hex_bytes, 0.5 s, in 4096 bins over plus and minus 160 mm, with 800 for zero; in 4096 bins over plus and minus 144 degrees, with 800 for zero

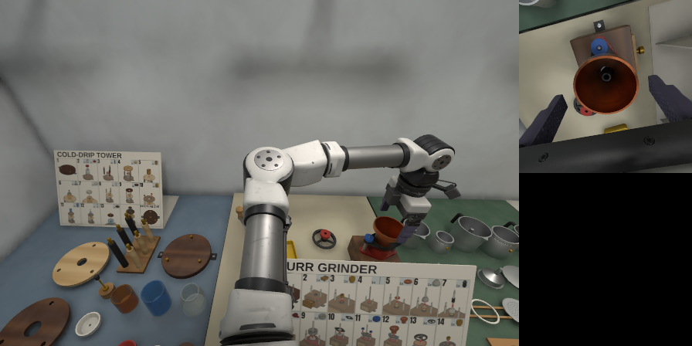R 369 481 417, 0 100 1, -5 1 -100, 102. Base. Camera 1474, 0 60 80, 100 0 0

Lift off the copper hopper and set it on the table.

7FA80F916800800800129800800800
